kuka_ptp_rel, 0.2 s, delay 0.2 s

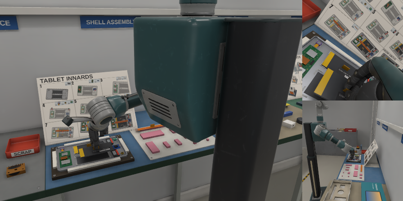R joints 56 13 -94 105 16 -102 107, 454 73 59, 7 -3 -100, 95 -29 8, 0, tips 15 39 124, 24 51 125, 6 52 125, -10 43 56, -22 41 51. Torso joints 760. Base. Camera -290 382 530, 74 -57 -35, -61 -79 0

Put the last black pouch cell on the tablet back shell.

PTP_REL {A1 -0.40, A2 -0.26, A3 -0.21, A4 -0.75, A5 -0.41, A6 0.49, A7 0.08}
